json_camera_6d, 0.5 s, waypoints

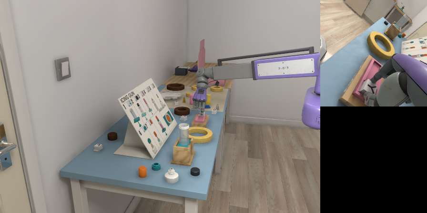R 246 30 1605, 2 95 31, -29 31 -91, 3, tips 15 31 121, 16 67 123, 7 32 70, -8 28 64, -17 31 56. Base. Camera 597, -2 -95 -32
{"arm": {"position": [0.246, 0.030, 1.605], "rotation": [0.958, 0.071, -0.277, -0.286, 0.307, -0.908], "gripper": 0.003, "thumb": [0.015, 0.031, 0.121], "index": [0.016, 0.067, 0.123], "middle": [0.007, 0.032, 0.070], "ring": [-0.008, 0.028, 0.064], "little": [-0.017, 0.031, 0.056]}, "base": [0.000, 0.000, 0.000]}

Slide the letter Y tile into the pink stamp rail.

{"arm": {"position": [0.244, 0.033, 1.598], "rotation": [0.958, 0.071, -0.277, -0.285, 0.307, -0.908], "gripper": 0.000, "thumb": [0.017, 0.045, 0.117], "index": [0.017, 0.052, 0.120], "middle": [0.007, 0.032, 0.070], "ring": [-0.008, 0.029, 0.063], "little": [-0.017, 0.031, 0.057]}, "base": [0.000, 0.000, 0.000]}
